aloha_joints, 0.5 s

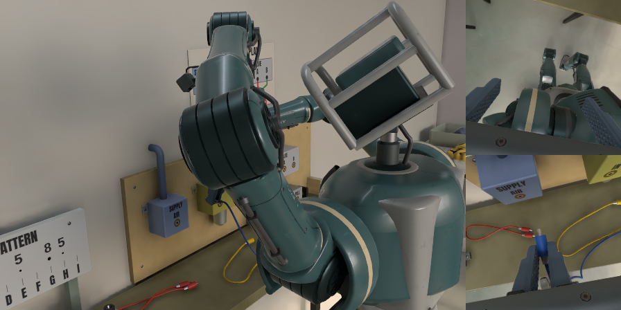R joints 117 26 -105 100 -88 77 -106, 507 -71 245, 38 0 -92, -1 -100 0, 13. L joints 10 137 47 115 -20 105 -127, 200 209 455, 0 0 -100, 0 -100 0, 110. Torso joints 438. Base. Camera -276 782 677, 62 -74 -27, -77 -64 -3
[0.180, 2.387, 0.816, 2.000, -0.350, 1.833, -2.222, 1.00, 2.050, 0.450, -1.831, 1.750, -1.532, 1.336, -1.849, 0.12, 0.438, 0.000, 0.000, 0.000]

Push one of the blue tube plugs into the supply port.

[0.180, 2.389, 0.817, 2.000, -0.349, 1.832, -2.222, 1.00, 2.050, 0.451, -1.831, 1.751, -1.532, 1.336, -1.850, 0.00, 0.438, 0.000, 0.029, 0.000]
